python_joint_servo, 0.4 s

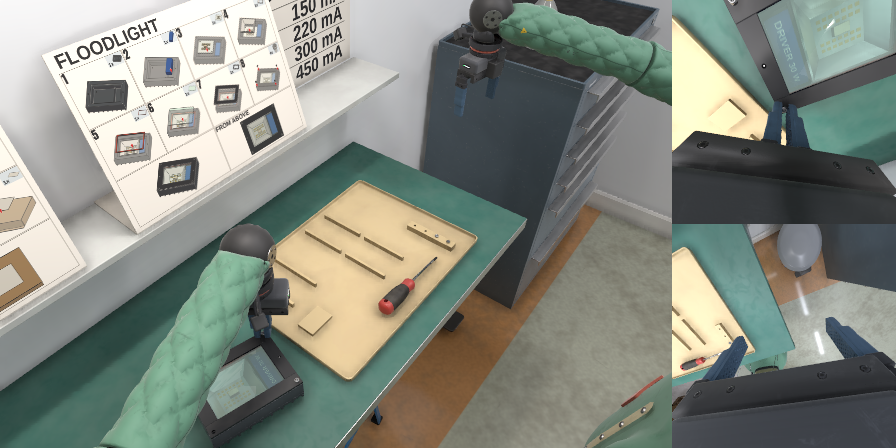R joints 107 59 -86 98 -79 107 -140, 759 -410 235, 0 0 -100, 0 -100 0, 110. L joints 97 59 -90 117 95 -93 -164, 684 280 61, 0 0 -100, 67 74 0, 8. Torso joints 455. Camera 150 557 863, 56 -48 -68, -67 -75 -2
right.servo_j([1.864, 1.038, -1.497, 1.707, -1.378, 1.866, -2.438])
right.gripper.move(0.110)
left.servo_j([1.688, 1.023, -1.570, 2.038, 1.660, -1.628, -2.863])
left.gripper.move(0.008)
torso.move(0.455)

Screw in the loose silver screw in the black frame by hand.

left.servo_j([1.682, 1.024, -1.565, 2.038, 1.659, -1.628, -2.825])
left.gripper.move(0.013)
